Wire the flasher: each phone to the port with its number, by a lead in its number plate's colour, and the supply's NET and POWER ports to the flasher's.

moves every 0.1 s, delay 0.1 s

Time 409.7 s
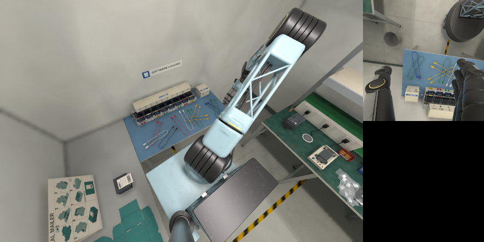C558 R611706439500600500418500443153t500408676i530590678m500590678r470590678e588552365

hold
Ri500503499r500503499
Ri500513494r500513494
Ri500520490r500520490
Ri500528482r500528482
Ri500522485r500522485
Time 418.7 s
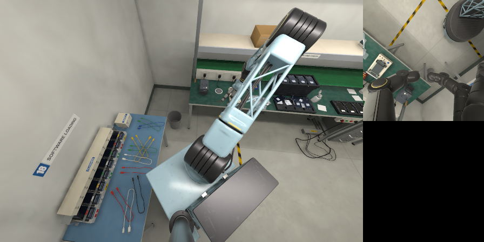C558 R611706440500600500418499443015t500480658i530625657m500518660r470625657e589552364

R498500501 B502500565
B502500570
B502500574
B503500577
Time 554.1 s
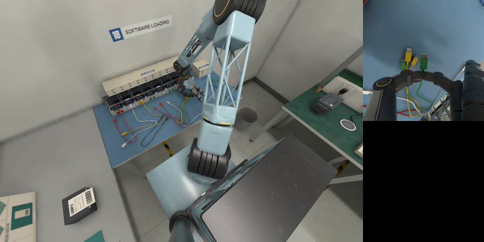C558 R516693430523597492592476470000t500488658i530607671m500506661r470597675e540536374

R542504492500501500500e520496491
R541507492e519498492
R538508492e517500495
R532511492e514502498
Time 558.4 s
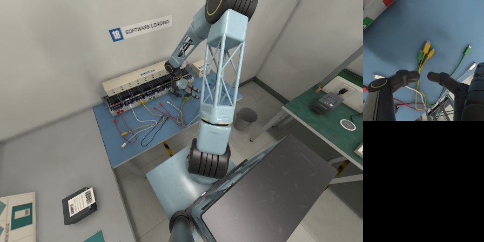C558 R501691428524597495595476482016t500479658i530624657m500519660r470622659e534535374

R501520502500501500500
R501525502
R501522502e498513513
R501517501501500500500e499511510
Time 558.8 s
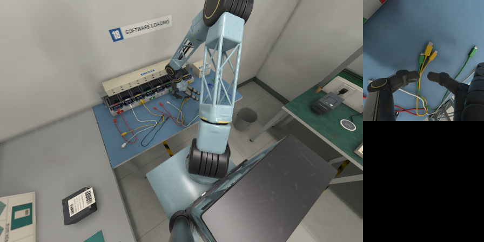C558 R501698428523597495595476481016t500479658i530624657m500519660r470622659e532539378

R500515501e498509508
R500512500e497507506
R500509500e498506505
R500506500e499504503
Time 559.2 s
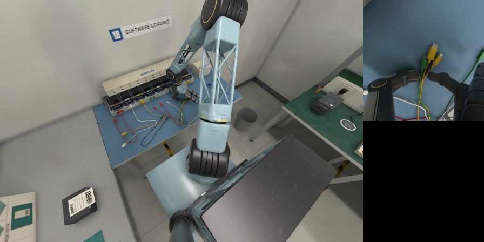C558 R501704429524597495595476481016t500479658i530624657m500519660r470622659e532543382

Rt500501501m500498500r500502498
Rt500505501m500495500
Rm500495500
Rm500495500r500503497
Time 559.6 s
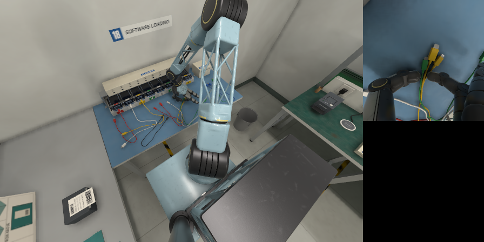C558 R501705429522597496595477481013t500481657i530624657m500517660r470622660e532544382

Rt500504500m500495499
Rt500504500m500495500
Rt500504500m500495500
Rt500504500m500495500
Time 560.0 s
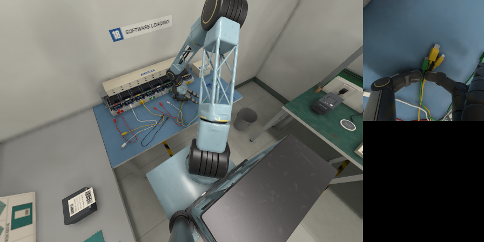C558 R501705429522597496595477481003t500485658i530624657m500511660r470621660e532544382

Rt500504500
Rt500500499m500499499
Rt500505497i500498501m500490494r500502498
Rt500511493i500495504m500482488r500498501
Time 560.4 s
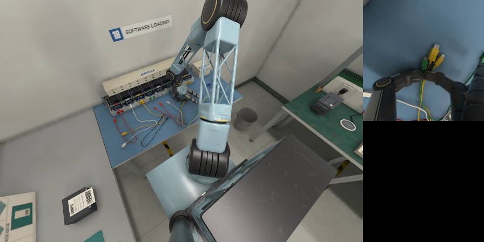C558 R501705429523597496595477481000t500487658i530624657m500509661r470621660e532544382

Rt500515491i500491507m500476484r500495504
R501500499i500492506r500493505
R501497499i500495504r500495504
R501488500i500498501m500476483r500497502
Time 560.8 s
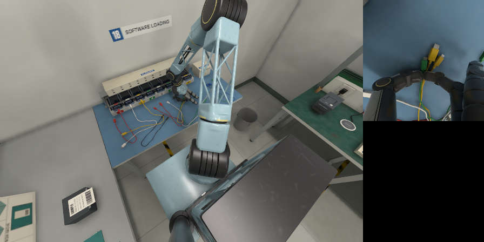C558 R501705429523597496595477481000t500487658i530611668m500508661r470613667e532544382

R500479500r500499500
R500475500e504486488
R500477500t500515490i500502499r500501499e505487488
R501486500e504493493
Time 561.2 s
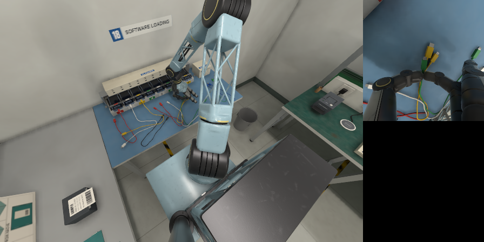C558 R501698429523597496595476481000t500487658i530604673m500508661r470604673e532539379

hold
hold
R500500500
R498500500500499500500
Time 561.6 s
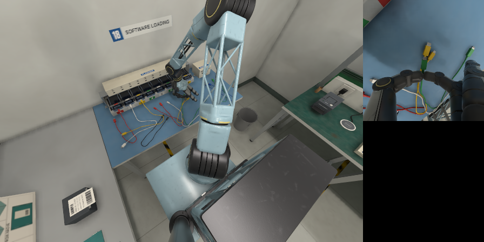C558 R501695429523597495595476481000t500487658i530607671m500508661r470603673e533537376

R492500499500490500500
R485501498500480500500
R482501497500473499500e494499500
R483502497500471499500e497500500
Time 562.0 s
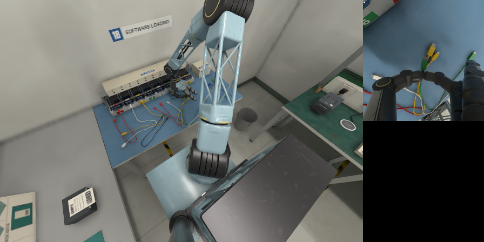C558 R498695428524597499597476494000t500487658i530607671m500508661r470603673e532537376

R484504497500470500500e497500500
R483505495500471500500e496500500
R484509496500480500500e494503504
R488514497500491500500
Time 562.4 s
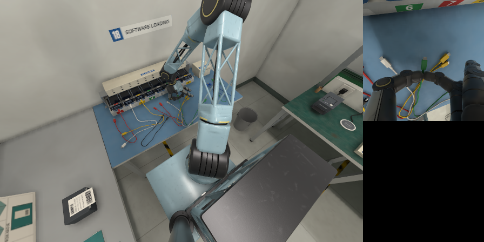C558 R491696427523597509590475535000t500487658i530607671m500508661r470603673e530537377

R494516499
R497514499
R500511499
R500509500
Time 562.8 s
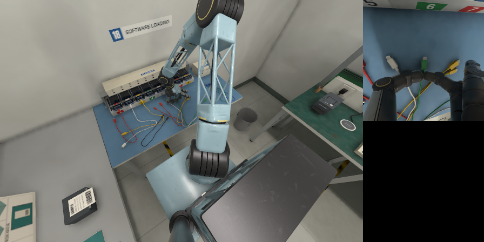C558 R488702426522597510587475542000t500487658i530607671m500508661r470603673e527540380

R500505500
hold
hold
R500500500500499500500t500512493m500481488r500504498
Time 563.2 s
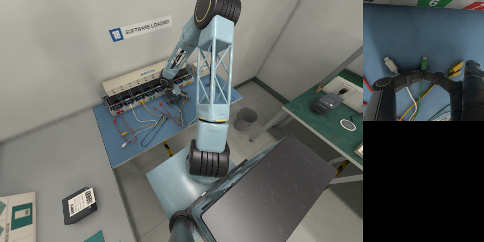C558 R488705426522597510587475542000t500487658i530607671m500508661r470603673e526542381

R500500500t500504498m500493496r500501499
Rt500499500m500501500r500501500
Rr500499501
Rt500498500r500496503
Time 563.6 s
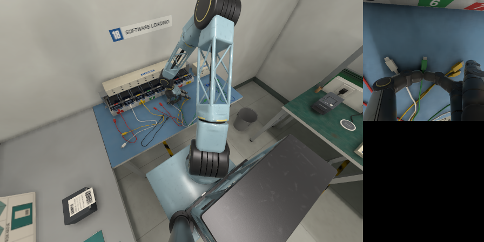C558 R488705426522597510587475543000t500487658i530607671m500509661r470604673e526542381

Rt500497500i500506496m500504500r500506497
Rt500494500i500511492m500507499r500511492
Rt500493500i500509493m500508499r500517488
Rt500496499r500512491
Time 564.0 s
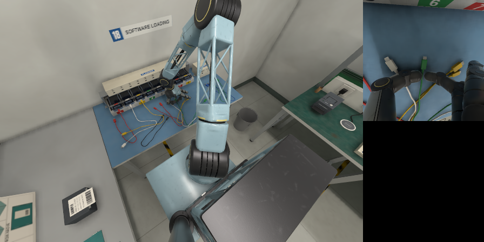C558 R488705426522597510587475543007t500483658i530614666m500513661r470608670e526542381

Rt500498500i500507494r500509493
Ri500508493r500505496
Ri500507494r500505496
Rr500505496
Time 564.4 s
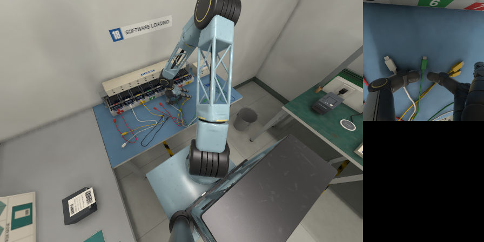C558 R488705426522597510587475543014t500480658i530622660m500518660r470616664e526542381

Ri500502498r500505496
Rr500505496
Rr500505495
hold
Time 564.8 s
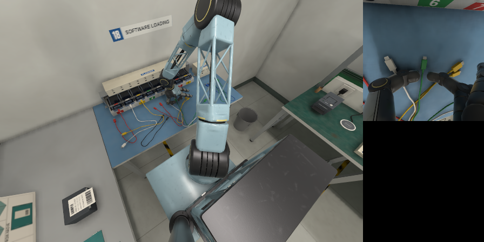C558 R488705426522597510587475543014t500480658i530624657m500518660r470622660e526542381

R500498500
R497487502t500499500e505494495
R494476504500498500500e507489490
R495477504500488501500e510488488
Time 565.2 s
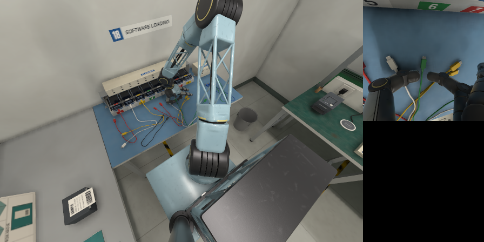C558 R487701427522597511587475543015t500480658i530624657m500518660r470624657e527541380

R497486503499477501500e514491491
R500493503499470501500e518495493
R501496502498467502500e521497495
R501498500498466502500e524499495
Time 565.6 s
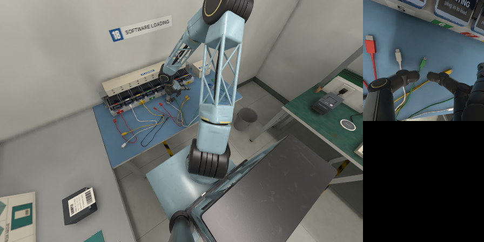C558 R486695428516597516568477570015t500479658i530624657m500518660r470625657e532537376

R501497501498465501500
R501498501498465501500e527503497
R501498501498466501500
R501498502498466501500e532508500
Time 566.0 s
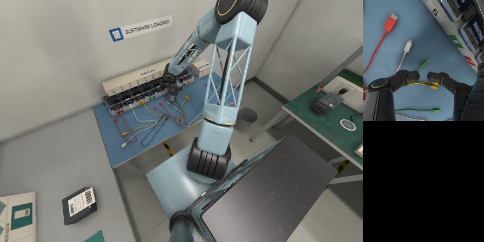C558 R486694429506598518525481595015t500479658i530624657m500518660r470625657e542537375

R501498502498466501500
R501499502498466501500e535514502
R501499502498466500500
R501498502498465500500e534520503
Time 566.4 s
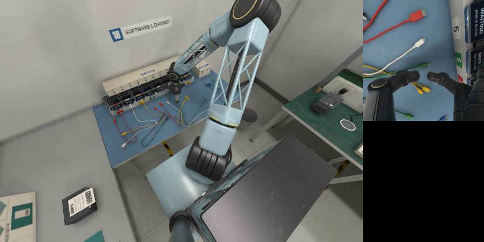C558 R486694430496599516476483596015t500479658i530624657m500518660r470625657e555541375

R501498502498465499500e534522504
R501499501498466499500
R500499502499466499500e527524505
R500499502499466499500
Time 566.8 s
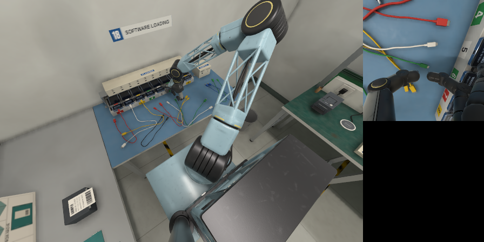C558 R486693430491599510432486572015t500479658i530624657m500518660r470625657e568550376

R501498502499466499500
R499498503499465498500e518524507
R500499502499465498500
R500499502499466498500
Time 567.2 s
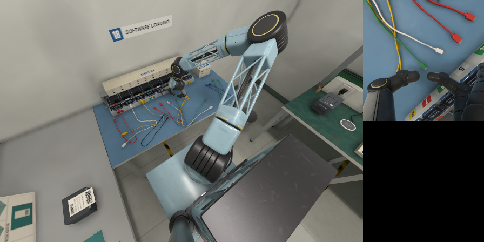C558 R486692431489599504405489530015t500479658i530624657m500518660r470625657e577559379

R500498503499466498500e508519507
R499497502500466498500
R500498503500468498500e505516507
R499498502500479498500
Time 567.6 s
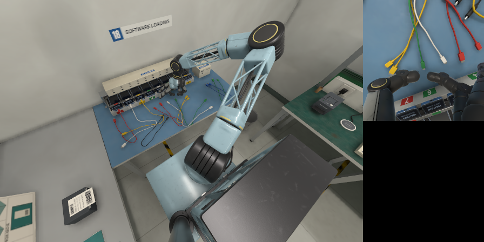C558 R486691432491600498402491481015t500479658i530624657m500518660r470625657e581567381

hold
R500500500
hold
hold
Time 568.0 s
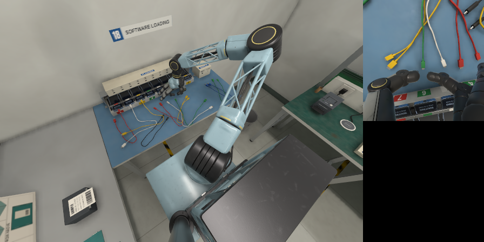C558 R486691432493600497405493469015t500479658i530624657m500518660r470625657e581570383

hold
R490495496500493500500
R479492491500485501500
R470493487500477500500e487507511
R468498485501473500500e485512514
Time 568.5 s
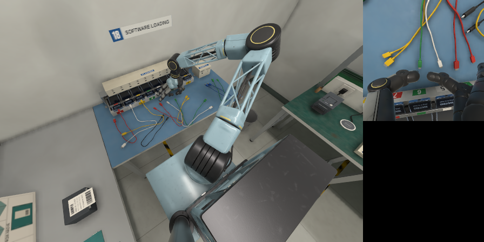C558 R482690430493600496409492459015t500479658i530624657m500518660r470625657e579570384

R470505487500475500500
R475508489500481500500
R485506493500489500500
hold
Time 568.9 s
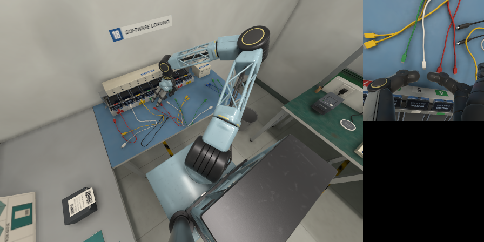C558 R470690425495600495428492431015t500479658i530624657m500518660r470625657e573574390

hold
hold
R505509496
R510518493e509509500
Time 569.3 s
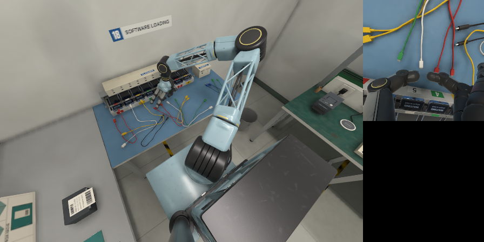C558 R469691424495600495431492428015t500479658i530624657m500518660r470625657e572575390

R511522492
R509521494500499501500
R505519495
R502516497
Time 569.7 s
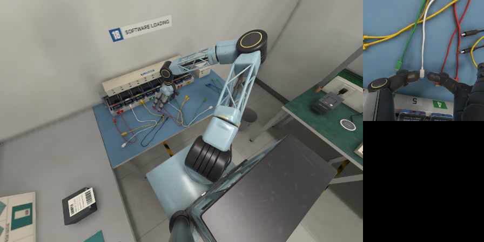C558 R473699422494600495431492428015t500479658i530624657m500518660r470625657e575579390

R501513499
R500510500e500508503
R500505500
hold
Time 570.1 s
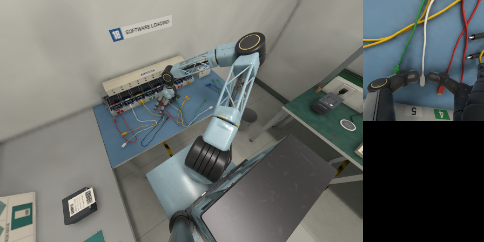C558 R473705421494600494431492428015t500479658i530624657m500518660r470625657e575582392

R500500500
Rt500504500m500496500
Rt500505500m500495500
Rt500505500m500495500
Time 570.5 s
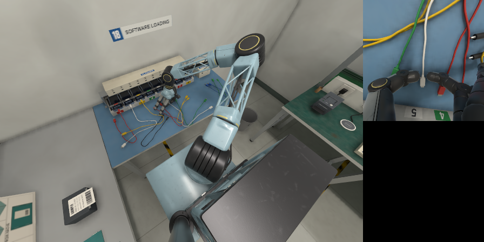C558 R473705421494600494431492428012t500481658i530624657m500516660r470625657e575582392

Rt500504500m500495500
Rt500504500m500495500
Rt500504500m500495500
Rt500504500m500496500
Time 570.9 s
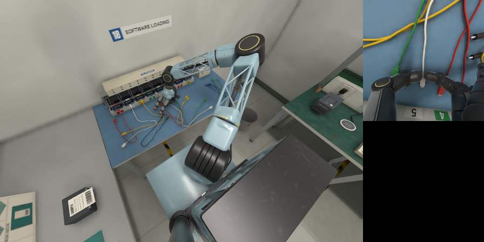C558 R473705421494600495431492428002t500486658i530624657m500510660r470625657e575582392

Rt500505500
Rt500501498m500497498r500500501
Rt500506496i500496504m500489493r500496504
Rt500511492i500493506m500480487r500493506
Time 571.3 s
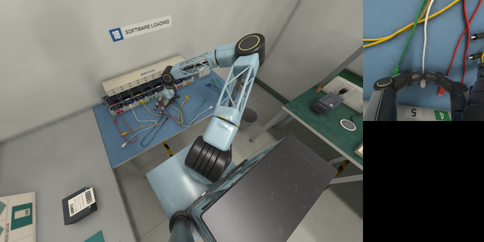C558 R473705421494600495431492428000t500488658i530624657m500509661r470625657e575582392

Rt500515490i500493506m500476483r500493506
R500499500i500492506r500492506
R500497500i500492506r500492506
R500491500i500492506r500492506
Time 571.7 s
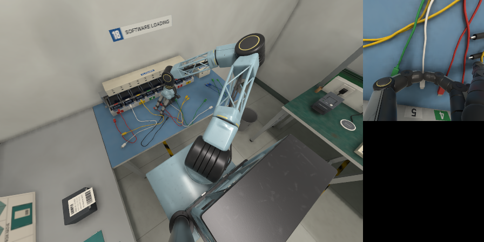C558 R473705421494600494431492428000t500488658i530616664m500508660r470616664e575582392

R500483500i500492505r500492505
R500477500i500492505r500492505e503489494
R500475499i500492505r500492505e503488493
R500481500i500492505r500492505e501491495
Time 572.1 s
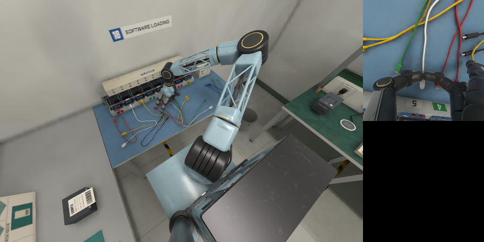C558 R473698421494600495431492428000t500488658i530606670m500508660r470606670e576578390

R500490500i500492504r500493504
hold
hold
Ri500497501r500498501
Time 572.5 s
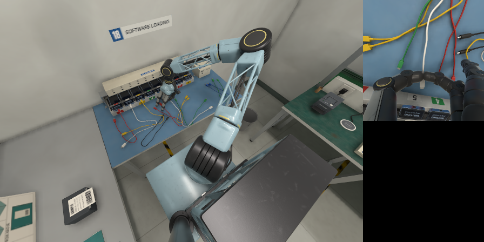C558 R473694421494600495431492428000t500488658i530597675m500508660r470599675e576576388

R497499503498504499500
R491497508494510497500
R485497515491513496500
R481497520491514496500e474514518
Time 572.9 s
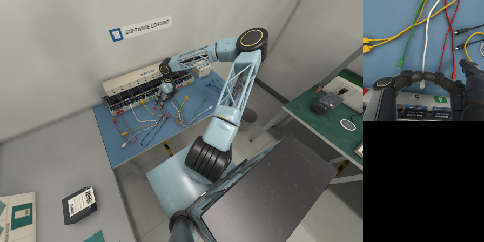C558 R471693423496599490425490435000t500488658i530595676m500508660r470598675e573576390

R482499522494511497500
R485501521497505499500
R490502515
hold
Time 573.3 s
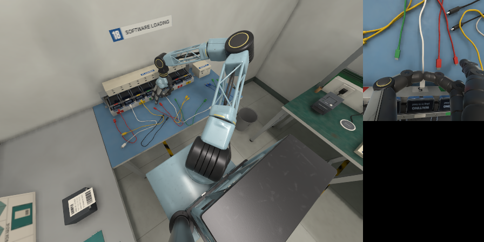C558 R464693431497598482417488445000t500488658i530595676m500508661r470598675e564581396

hold
hold
R497499506501500500500
R494499511
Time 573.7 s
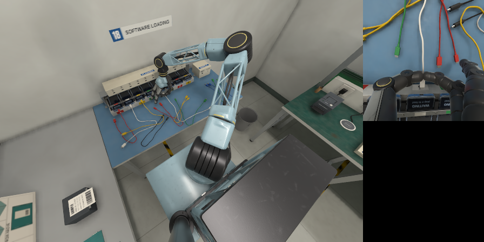C558 R464694432497598482417488445000t500488658i530595676m500508661r470598675e563582397

R494500510
R496502505
R498502503501499500500
R497502503
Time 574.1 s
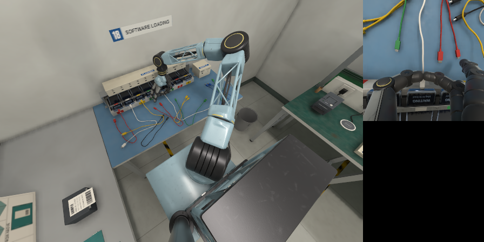C558 R462694436497598483417488445000t500488658i530595676m500508661r470598675e560583398

R497500503500498500500
R497499504500496500500
R496499504500495500500e497506503
R495499505500496500500
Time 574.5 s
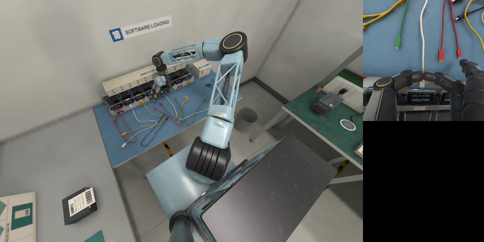C558 R461694437498598483420488442000t500488658i530595676m500508661r470598675e558584399

R495499506501497500500
R494498507501497501500
hold
hold
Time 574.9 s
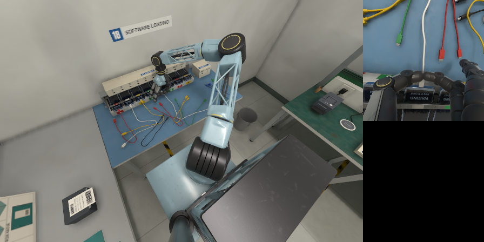C558 R460694438499598483422488438000t500488658i530595676m500508661r470598675e557585400

hold
hold
R498499503
R499499501
R500498499
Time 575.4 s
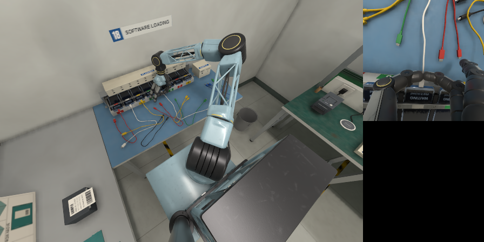C558 R460694438498599483422488438000t500488658i530595676m500508661r470598675e558585400

R501498498
hold
R500499498
hold
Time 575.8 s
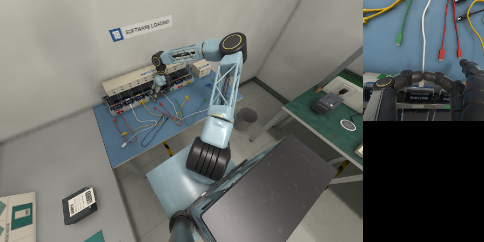C558 R460694437498599483422488438000t500488658i530595676m500508661r470598675e558585399

hold
Rt500513491i500502499m500479485r500502499
Rt500505495i500514493m500491492r500512493
Rt500496499i500517491m500505498r500516490
Rt500492500i500521487m500510500r500522484
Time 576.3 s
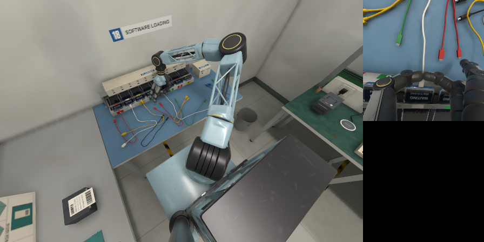C558 R460694437498599483422488438000t500488658i530598674m500508661r470600674e558585399

Rt500492500i500516489m500511500r500518486
Ri500513490m500508501
Rt500498500m500503500
hold
